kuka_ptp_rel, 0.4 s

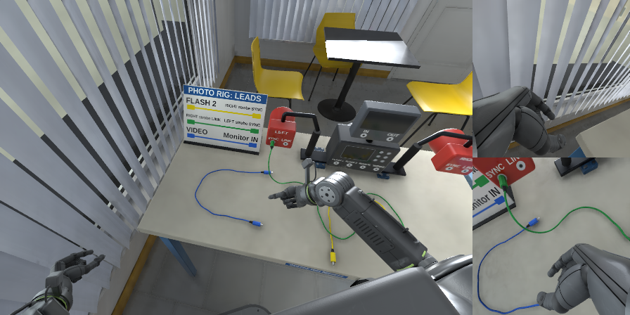R joints -13 40 -5 118 50 -63 106, 415 -217 98, 26 85 -45, 36 -52 -77, 15, tips 12 20 104, 13 59 105, 5 37 62, -9 34 55, -18 33 50. L joints -43 61 -6 136 -17 -48 148, 360 284 128, 56 -53 -63, -56 -81 18, 15, tips 12 -20 104, 12 -59 105, 6 -37 63, -8 -34 56, -18 -33 50. Torso joints 879. Base. Head -15 50. Camera 125 -16 685, 62 -17 -77, -26 -97 0

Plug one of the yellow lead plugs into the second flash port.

R: PTP_REL {A1 0.03, A2 0.03, A3 0.05, A4 -0.24, A5 0.23, A6 0.13, A7 -0.22}
L: PTP_REL {A1 0.23, A2 -0.10, A3 -0.26, A4 0.16, A5 -0.03, A6 -0.31, A7 -0.18}
SET_base({forward 7.3, left -71.8, turn_left 0.01})
